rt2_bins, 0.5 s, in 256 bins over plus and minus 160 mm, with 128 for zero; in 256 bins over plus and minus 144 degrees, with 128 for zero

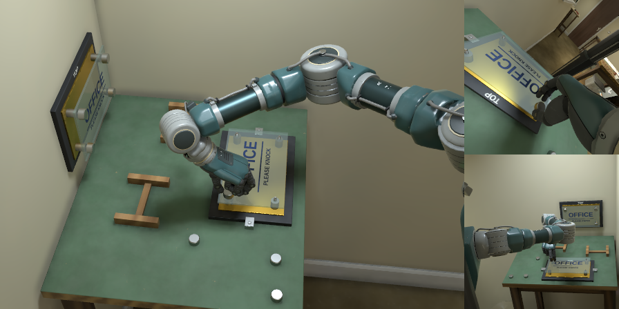R 416 -417 908, 0 1 -100, -98 20 0, 27, tips 16 25 125, 24 67 126, 6 66 125, -10 43 56, -22 41 51. Base. Camera 597 399 1919, -15 -67 -73, -98 21 1

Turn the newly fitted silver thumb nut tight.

0 132 133 129 128 128 126 206 129 133 127 127 124 127 128 126 128 128 127 132 128 127 132 128 128 128
